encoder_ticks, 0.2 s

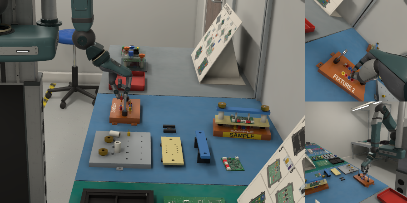R joints -83 40 138 -38 0, 100 423 65, 1 6 -100, 13 99 6, 0, tips 15 37 124, 16 56 126, 6 45 62. Torso joints 748. Base. Camera 1737 321 679, -93 12 -36, 11 99 4
1109,2498,3618,1615,2044,0,15,37,124,16,56,126,6,45,62,748,0,0,2048

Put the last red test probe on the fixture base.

1105,2530,3609,1591,2049,1,17,50,120,18,44,122,6,45,62,748,0,0,2048
